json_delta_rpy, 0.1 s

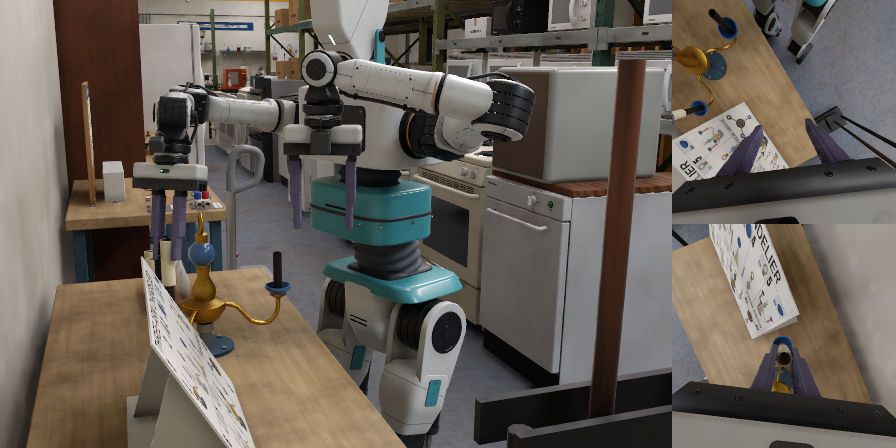R 562 22 253, 16 12 -98, 61 -79 0, 24. L 380 260 329, 0 0 -100, -71 71 0, 78. Base. Camera 1129 1210 597, -62 -76 -22, -77 63 0

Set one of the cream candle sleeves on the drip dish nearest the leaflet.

{"right": {"position": {"x": 0.0, "y": 0.0, "z": -8.4}, "grip": 0.14}}
